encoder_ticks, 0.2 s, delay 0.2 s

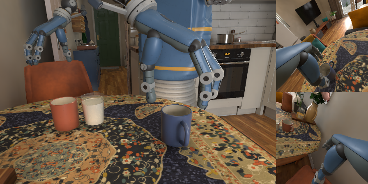R joints 141 12 -2 118 -1 18 -11, 680 -337 174, 5 0 -100, 100 0 5, 154, tips 26 -17 196, 37 167 198, 7 168 200, -22 168 194. L joints 106 17 43 68 97 90 -38, 769 369 128, -1 5 -100, 18 -98 -5, 106, tips 27 -9 198, 37 -140 200, 7 -140 199, -22 -141 194. Torso joints 261. Camera 1172 543 276, -77 -56 -30, -58 81 -3
3655,2183,2020,3394,2032,2251,1927,154,26,-17,196,37,167,198,7,168,200,-22,168,194,3258,2241,2536,2822,3157,3077,1619,106,27,-9,198,37,-140,200,7,-140,199,-22,-141,194,261

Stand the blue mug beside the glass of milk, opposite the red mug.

3655,2183,2020,3395,2032,2251,1927,154,26,-17,196,37,167,199,7,168,200,-22,168,194,3190,2224,2523,2787,3137,3035,1641,81,27,-21,198,37,-127,200,7,-128,199,-22,-129,194,261
